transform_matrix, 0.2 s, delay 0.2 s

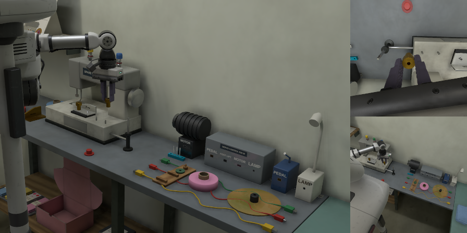R 693 101 201, 0 -2 -100, -24 97 -2, 24. Base. Camera -464 -1099 708, 75 57 -33, 61 -79 5
matrix: -0.971 -0.239 0.004 0.693 -0.239 0.971 -0.016 0.101 0.000 -0.017 -1.000 0.201; gripper: 0.024
base: 0.000 0.000 0.000

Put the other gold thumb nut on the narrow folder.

matrix: -0.970 -0.243 0.009 0.716 -0.243 0.970 -0.012 0.214 -0.006 -0.013 -1.000 0.198; gripper: 0.001
